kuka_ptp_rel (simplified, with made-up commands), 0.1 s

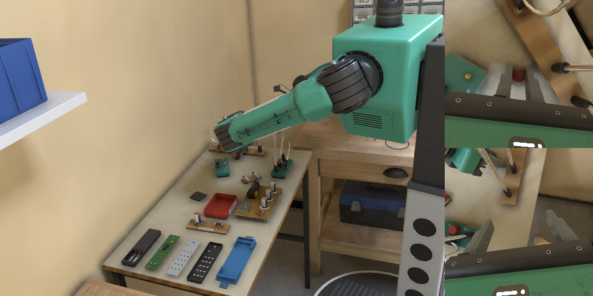R joints 61 57 -89 113 -133 45 33, 569 -214 122, 45 32 -84, 58 -81 0, 88. L joints 62 7 -94 64 -133 50 46, 695 -64 20, 42 -21 -88, -44 -90 0, 21. Torso joints 758. Base. Camera -338 1208 887, 59 -67 -45, -78 -61 -11

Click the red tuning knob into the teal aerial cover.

L: PTP_REL {A1 0.78, A2 0.69, A3 0.36, A4 1.77, A5 0.25, A6 1.23, A7 0.34}
L: GRIP(0.1)
